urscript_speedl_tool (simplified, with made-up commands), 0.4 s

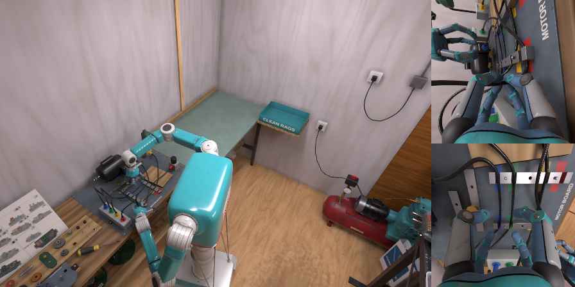R -482 1265 1065, 0 100 -1, 21 -1 -98, 50, tips 0 -32 123, 31 0 123, 0 31 123, -31 0 123. L -434 1307 906, -40 34 85, 79 59 14, 9, tips 0 11 123, 10 0 122, 0 -11 122, -12 0 123. Base. Camera 2226, 2 65 76, 100 -4 0

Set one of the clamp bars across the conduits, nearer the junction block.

right: speedl(in_tool([-0.103, -0.104, 0.008, 0.00, 0.00, 0.00]), a=5)
right: rq_move(154)
right: set_thumb([0.000, 0.000, 0.000])
right: set_index([0.000, 0.000, 0.000])
right: set_middle([0.000, 0.000, 0.000])
right: set_ring([0.000, 0.000, 0.000])
left: speedl(in_tool([0.000, 0.000, 0.000, 0.00, 0.00, 0.00]), a=5)
left: rq_move(255)
left: set_thumb([0.000, 0.000, 0.000])
left: set_index([0.000, 0.000, 0.000])
left: set_middle([0.000, 0.000, 0.000])
left: set_ring([0.000, 0.000, 0.000])
set_base([0.000, 0.000, 0.000])
